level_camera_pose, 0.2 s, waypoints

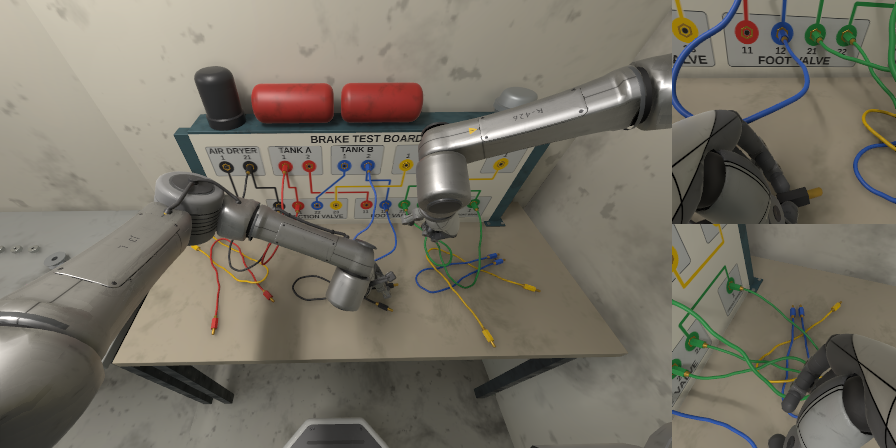R 194 461 421, -36 83 43, 92 39 1, 12, tips 16 31 123, 18 71 124, 7 47 80, -11 44 71. L 142 660 367, 60 80 -4, 15 -16 -98, 0, tips 18 -38 123, 19 -62 123, 7 -47 70, -11 -45 62. Base. Head -1 47. Camera 703, 0 73 68, 100 0 0
R548615355464583543592539501012t500500500i500500500m500500500r500500500 L536665342560580496515484402000t500500500i500500500m500500500r500500500 B500500500 E500500

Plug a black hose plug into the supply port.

Ri501500500r500500499 L536664342560580496514484402001t501487495i502512495m500500498r500500499
